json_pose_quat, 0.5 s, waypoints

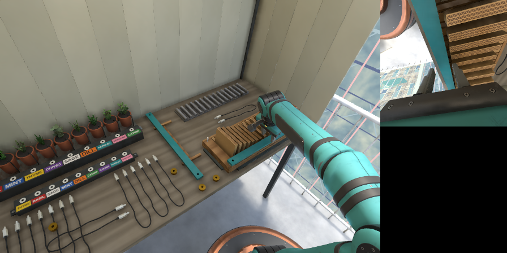R 466 -184 94, 8 -30 -95, 97 24 0, 42. Base. Camera -26 397 805, 66 -27 -70, -36 -93 3
{"arm": {"position": [0.466, -0.184, 0.094], "rotation": [0.126, 0.608, 0.778, -0.096], "gripper": 0.042}, "base": [0.000, 0.000, 0.000]}

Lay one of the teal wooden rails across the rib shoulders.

{"arm": {"position": [0.428, -0.037, 0.159], "rotation": [0.095, 0.612, 0.782, -0.072]}}
